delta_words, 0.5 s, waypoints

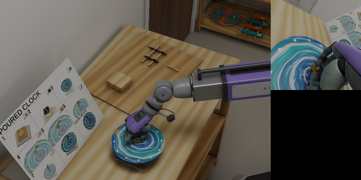R 15 1303 1048, 2 100 0, -90 2 -44, 0, tips 19 32 104, 19 62 103, 7 32 74, -8 29 68, -17 30 58. Base. Camera 1369, 0 70 71, 100 -1 0

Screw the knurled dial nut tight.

R down 1 near 1 tipaway 1 cw 33 tipleft 1t500509495i501492496m500500496r500500496l500501499 B500500500
